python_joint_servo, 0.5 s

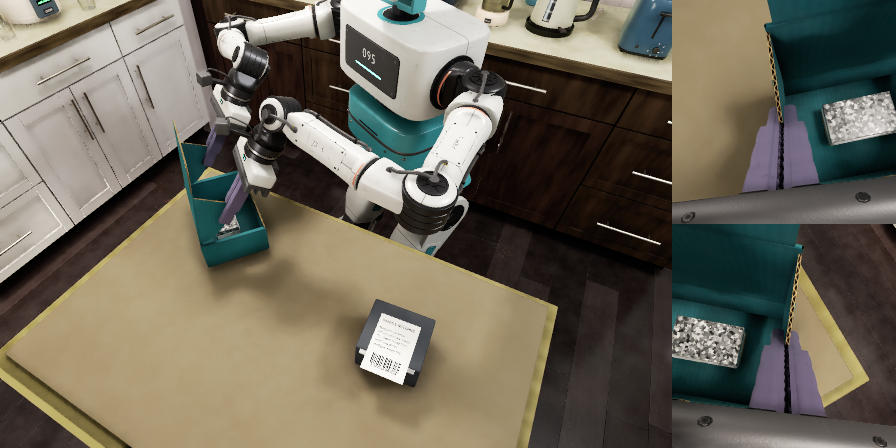R joints 80 29 -73 113 -128 101 80, 531 -107 996, 55 -6 -83, -10 -99 1, 2. L joints 87 34 -81 107 61 -81 61, 564 92 996, 54 -11 -83, -22 -98 -1, 2. Torso joints 358. Base. Camera 675 717 1632, -35 -57 -75, -85 52 0
right.servo_j([1.394, 0.511, -1.275, 1.965, -2.232, 1.759, 1.389])
right.gripper.move(0.002)
left.servo_j([1.523, 0.599, -1.418, 1.872, 1.061, -1.414, 1.057])
left.gripper.move(0.002)
torso.move(0.358)
base.move(0.000, 0.000, 0.000)

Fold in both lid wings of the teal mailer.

right.servo_j([1.483, 0.450, -1.750, 2.174, -2.671, 1.781, 1.897])
right.gripper.move(0.015)
left.servo_j([1.360, 0.674, -1.607, 2.185, 0.380, -1.385, 1.505])
left.gripper.move(0.000)
